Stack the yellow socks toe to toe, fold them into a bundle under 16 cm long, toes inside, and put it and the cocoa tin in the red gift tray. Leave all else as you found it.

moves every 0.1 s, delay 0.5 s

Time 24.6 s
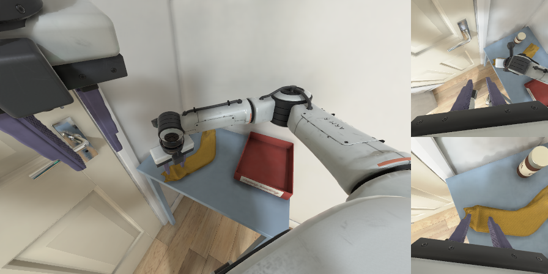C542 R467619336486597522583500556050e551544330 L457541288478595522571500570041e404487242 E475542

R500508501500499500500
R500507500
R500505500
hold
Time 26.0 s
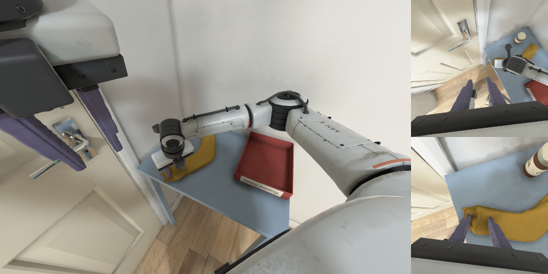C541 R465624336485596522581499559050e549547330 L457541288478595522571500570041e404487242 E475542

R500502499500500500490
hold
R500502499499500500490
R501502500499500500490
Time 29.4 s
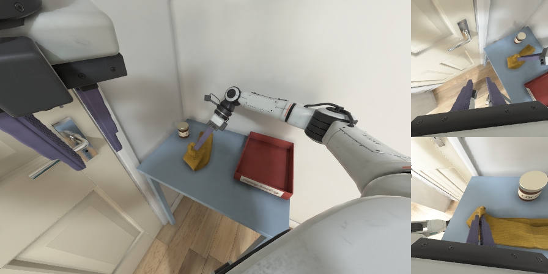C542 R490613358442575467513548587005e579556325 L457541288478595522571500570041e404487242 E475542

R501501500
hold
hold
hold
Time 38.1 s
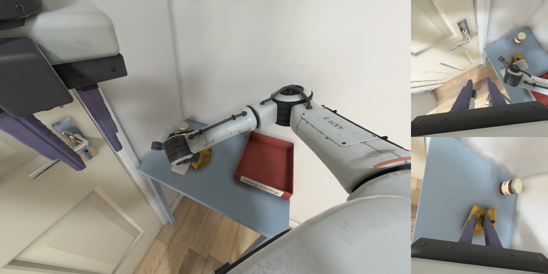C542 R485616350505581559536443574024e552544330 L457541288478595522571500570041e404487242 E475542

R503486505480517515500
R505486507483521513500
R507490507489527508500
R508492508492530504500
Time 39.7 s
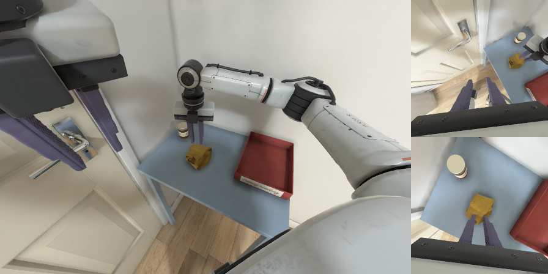C542 R491598355501600503598499481024e561541330 L457541288478595522571500570041e404487242 E475542

R500500500500500500500
R500500500500500500540
R499504500500503500540
R498511499500506500540
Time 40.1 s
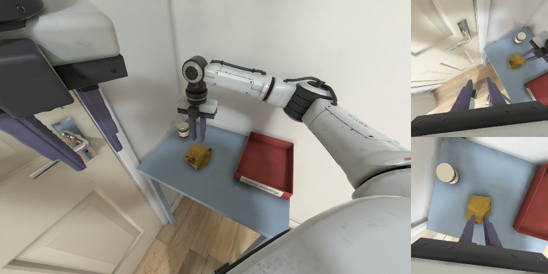C542 R492597356500600500595500470024e562541330 L457541288478595522571500570041e404487242 E475542

R498516498500508500540
R497517498500509500540e499504500
R497518498500510500540
R497518498500509500540
R498525498500506500540
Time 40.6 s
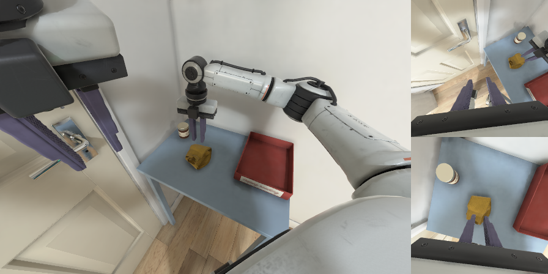C541 R492598356500600500594500467024e561542330 L457541288478595522571500570041e404487242 E475542

R499533499500503500540
R500535500500501500525
R500531500
R500523500
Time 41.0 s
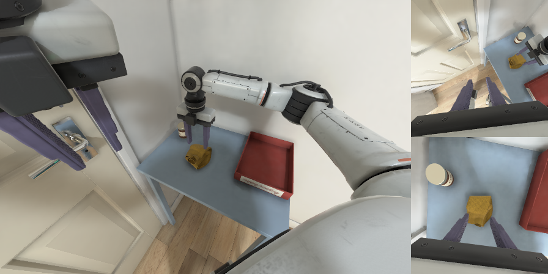C542 R491604355500600500590500456064e561543330 L457541288478595522571500570041e404487242 E475542

R500516500
R500508500
R500503500
hold
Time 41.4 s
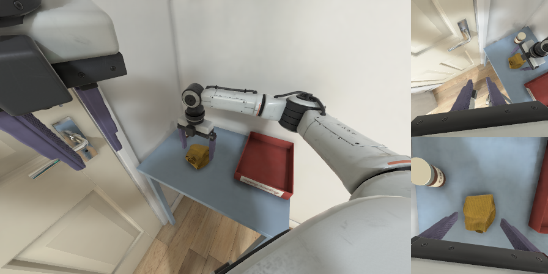C542 R490619355501600500587499451127e560551329 L457541288478595522571500570041e404487242 E475542

hold
R501500500500500500460
R500500500500500500460
R500500500500500500460
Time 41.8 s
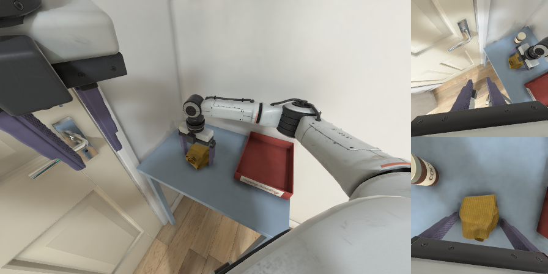C542 R490625355500600500587500451127e560553329 L457541288478595522571500570041e404487242 E475542

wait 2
R500500500500500500460
R500500500500500500490
R500500500500500500490
R500500500500500500490
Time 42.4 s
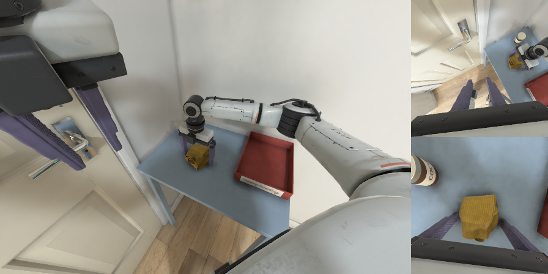C542 R490625355500600500587500451119e560553329 L457541288478595522571500570041e404487242 E475542

R500500500500500500490
R500500500500500500490
R500500500500500500490
R500500500500500500490
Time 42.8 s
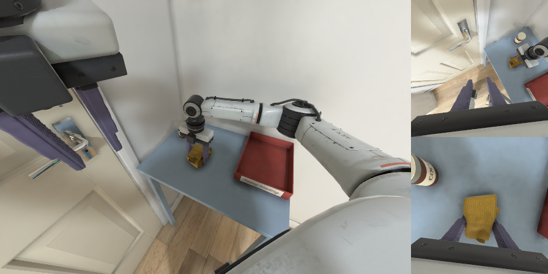C542 R490625355500600500587500451069e560553329 L457541288478595522571500570041e404487242 E475542

R500500500500500500490
R500500500500500500490
R500500500500500500490
R500500500500500500490
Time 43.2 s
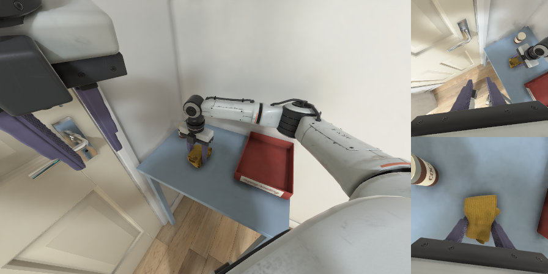C542 R490625355500600500587500451068e560553329 L457541288478595522571500570041e404487242 E475542

R500500500500500500490
R500500500500500500490
R500500500500500500490
R500500500500500500490
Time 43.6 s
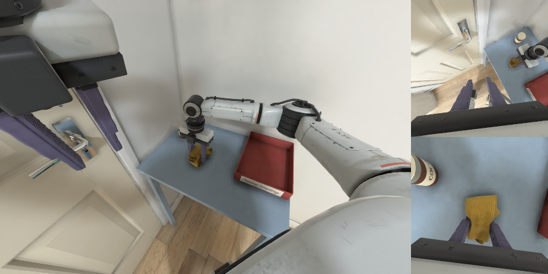C542 R490625355500600500587500451052e560553329 L457541288478595522571500570041e404487242 E475542

R500500500500500500490
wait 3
R500500500500500500490
R500500500500500500490
R500500500500500500490
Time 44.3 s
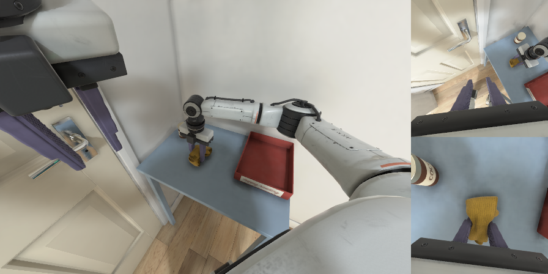C542 R490625355500600500587500451039e560553329 L457541288478595522571500570041e404487242 E475542

R500501500500500500490
R500501500500500500490
R501498500500500500491
R502488500500500500492
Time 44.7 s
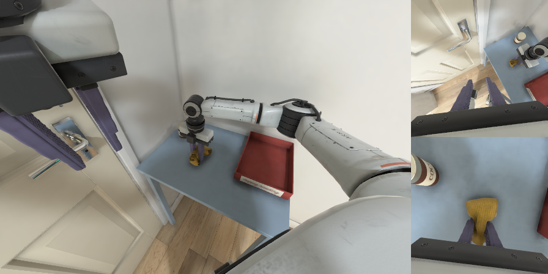C542 R490625355500600500587500451022e560553329 L457541288478595522571500570041e404487242 E475542

R503476499500500500492
R503466499500499500492e506482502
R506462499
R514462497
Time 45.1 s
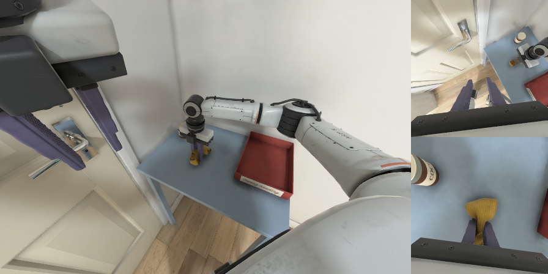C541 R490624355500600500587500451016e560553329 L457541288478595522571500570041e404487242 E475542

R523469494
R536481491500499500500
R545492489
R549499489499499500500
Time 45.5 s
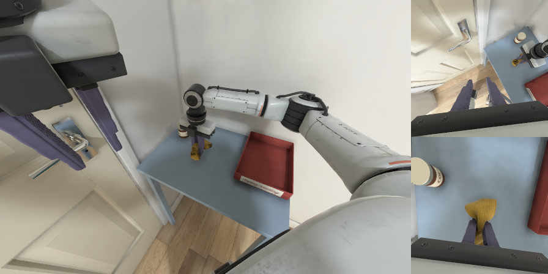C542 R492611354500600501588500452016e563547330 L457541288478595522571500570041e404487242 E475542

R550502489
R550503488499499499500e545497479
R550502488e544493476
R549502488499499500500
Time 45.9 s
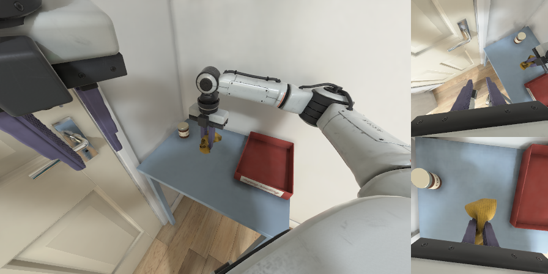C542 R506602351500600501588501453016e578544327 L457541288478595522571500570041e404487242 E475542

R549502488
R549502488
R547502489500499499500
R542501490
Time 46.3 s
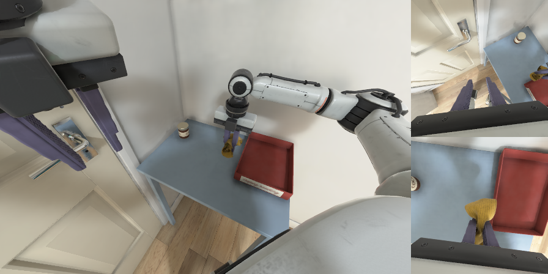C541 R528603346500600501589500454016e598542318 L457541288478595522571500570041e404487242 E475542

R535501492
R523501495
R511501497
R504500499
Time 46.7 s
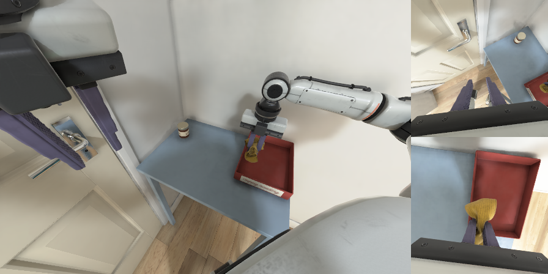C542 R549603341499600500589501455016e615540303 L457541288478595522571500570041e404487242 E475542

R501500500
hold
hold
R500509500
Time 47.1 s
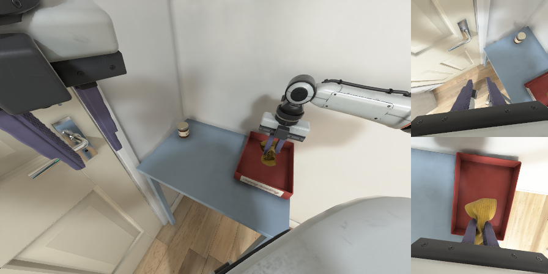C541 R560604338500600500590500455016e621539295 L457541288478595522571500570041e404487242 E475542

R500519499
R500527498
R500529498
R500525499
R500519499
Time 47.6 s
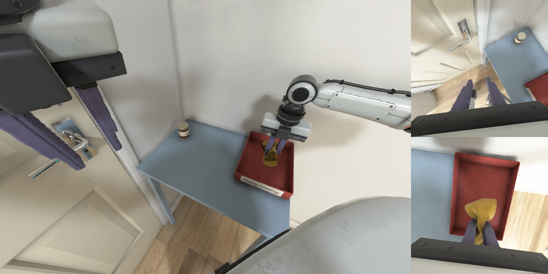C542 R560604338500600500590500455016e621539295 L457541288478595522571500570041e404487242 E475542

R501516499
R500513500
R500507500
R500502500
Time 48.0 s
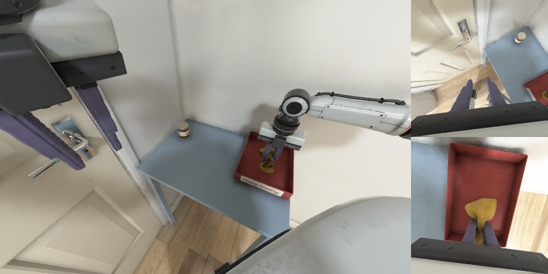C542 R560616337500600500590500455016e621540295 L457541288478595522571500570041e404487242 E475542

hold
hold
R500500500500499500540
R500500500500499500540
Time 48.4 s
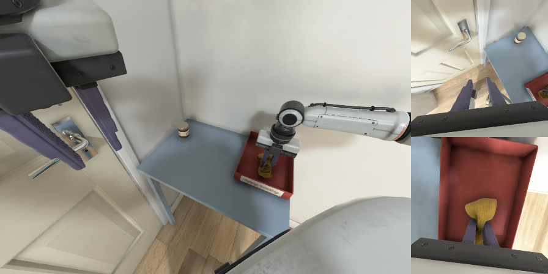C542 R560622337500600500590500455016e621541295 L457541288478595522571500570041e404487242 E475542

R500500500500500500540
R500500500500500500540
R500500500500500500540
R500500500500500500540
R500500500500500500539
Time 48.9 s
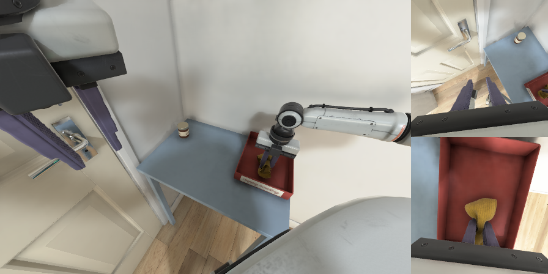C542 R560622337500600500590500456016e621541295 L457541288478595522571500570041e404487242 E475542

hold
hold
hold
hold
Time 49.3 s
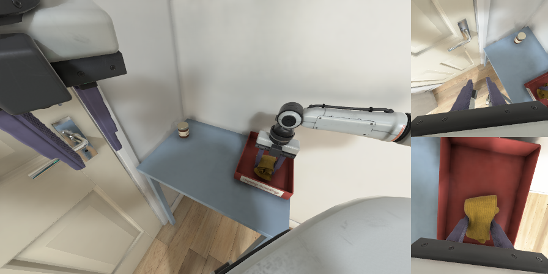C542 R560622337500600500590500456056e621541295 L457541288478595522571500570041e404487242 E475542

hold
R500493500501499500500
R500481500502496500500
R500469501503493501500
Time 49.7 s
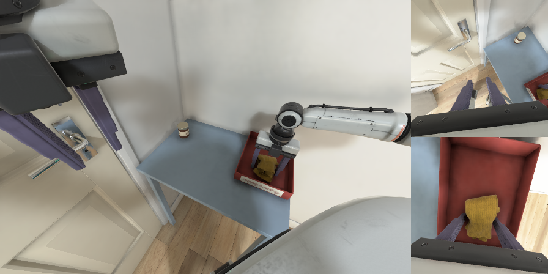C542 R560622337500600500590500456094e621541295 L457541288478595522571500570041e404487242 E475542

R499460502504491501500
R495457504504489500500
R488459509505487500500
R476470516506486500500
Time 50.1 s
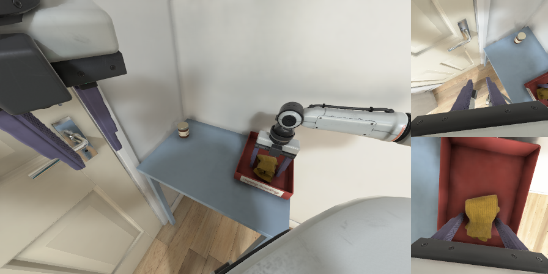C542 R560620337500600501590500457095e622540294 L457541288478595522571500570041e404487242 E475542

R462486524506486500500e477502534
R453497530505486500500e469503540
R451502531506486500500
R451504531506487501500
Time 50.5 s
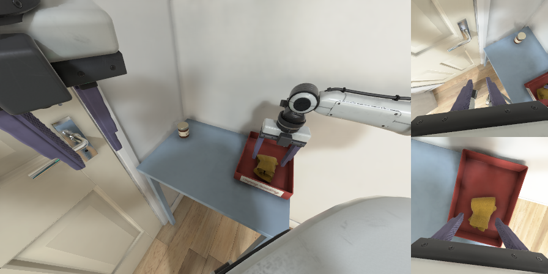C541 R559603339499600507596503471095e622539293 L457541288478595522571500570041e404487242 E475542

R451504530506487501500
R451503531506487501500
R451503531507487501500e462502524
R451504531507487501500
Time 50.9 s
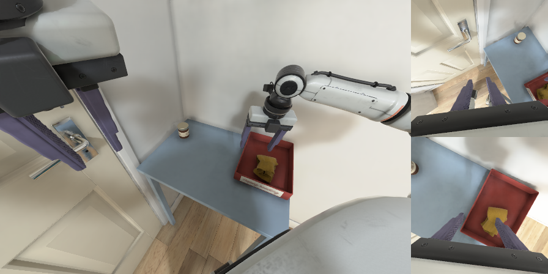C542 R542598349496599515600505493095e610541308 L457541288478595522571500570041e404487242 E475542

R451503531507487501500
R451503530506487501500
R451503530506487501500
R451504531507487501500
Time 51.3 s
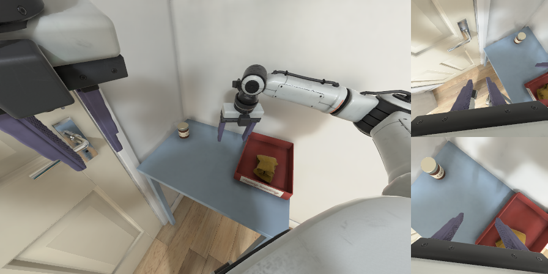C542 R524599361492597521599505511095e597543318 L457541288478595522571500570041e404487242 E475542

R451504531507487501500
R455503528506488501500e459499505
R464502523505490501500
R475502516505493501500
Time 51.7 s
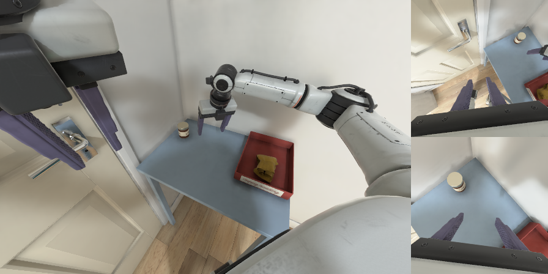C542 R499600376486595528594504533095e575544328 L457541288478595522571500570041e404487242 E475542

R485502510503496501500
R493501506
R497500503
hold
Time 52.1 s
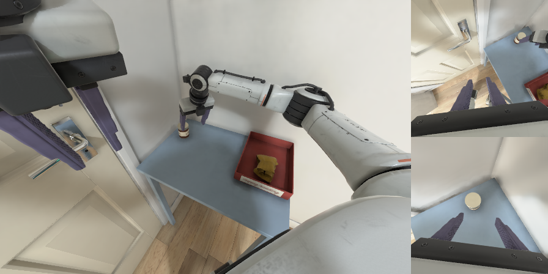C542 R479602388480593532586501550095e557545330 L457541288478595522571500570041e404487242 E475542

R500500500501500500500
hold
hold
R498510504
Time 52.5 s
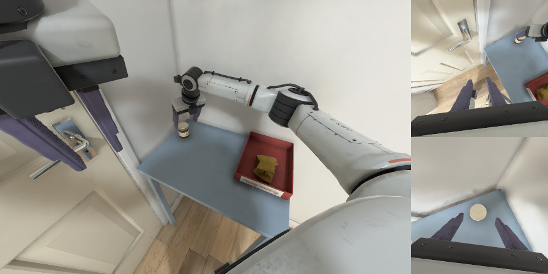C542 R474602392478592533584500555095e553545330 L457541288478595522571500570041e404487242 E475542

R494520507
R491528509
R490530510
R491527510
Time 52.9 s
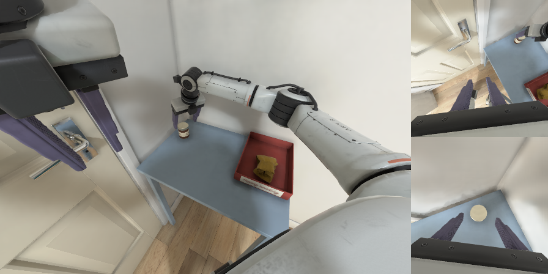C542 R473602392478591534584500555095e553545330 L457541288478595522571500570041e404487242 E475542

R493522508
R495517506
R497513505
R498507503
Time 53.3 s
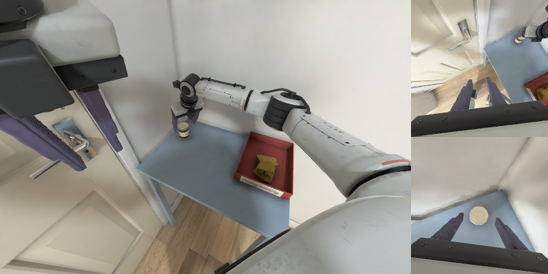C542 R471611395478591534584500555095e546550329 L457541288478595522571500570041e404487242 E475542

hold
hold
R500500500500500500460
R500501500500500500460
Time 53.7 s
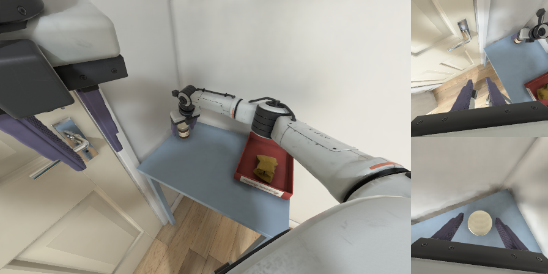C542 R468620398478591534584500555095e540553328 L457541288478595522571500570041e404487242 E475542

R500500500500500500460
hold
hold
R500500500500500500469
hold
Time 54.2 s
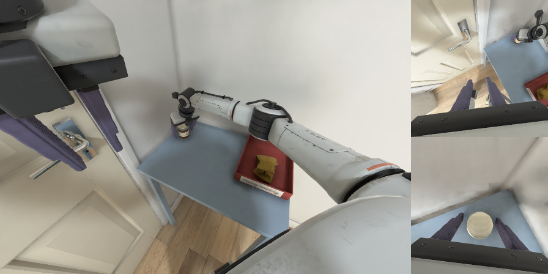C542 R468622398478591534584500555095e540554328 L457541288478595522571500570041e404487242 E475542

hold
R501498500
R504488500500503500500
R507476499500506500500
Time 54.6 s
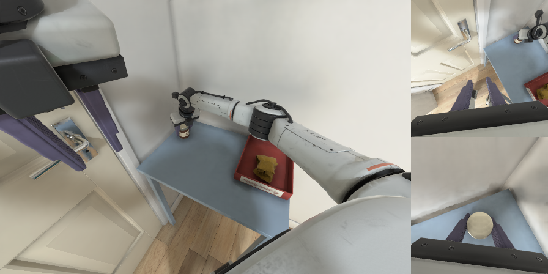C542 R468622398478591534584500555057e540554328 L457541288478595522571500570041e404487242 E475542

R512466497500509500500e514481506
R518462495500511500500
R531469492499513500500
R543480489499514500500
R551491486499514500500
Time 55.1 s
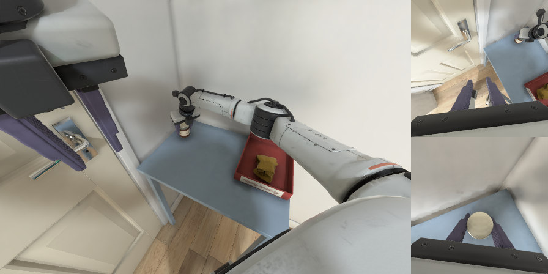C542 R469617398479591535586500551056e542552328 L457541288478595522571500570041e404487242 E475542

R554498485499514500500
R555502485499513500500e548497493
R556502485499513499500e546497490
R556501485499514499500e544499487
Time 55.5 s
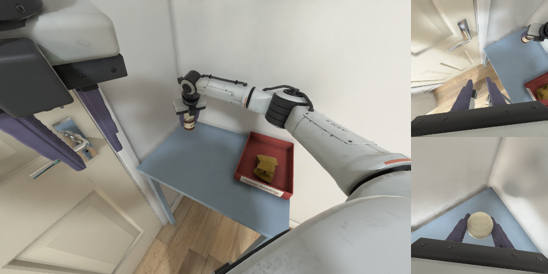C542 R482604395486591539594500534056e556545330 L457541288478595522571500570041e404487242 E475542

R555502485499514500500e541501485
R555502484499513500500e539500483
R555502484499513499500e538497481
R555502484499514499500
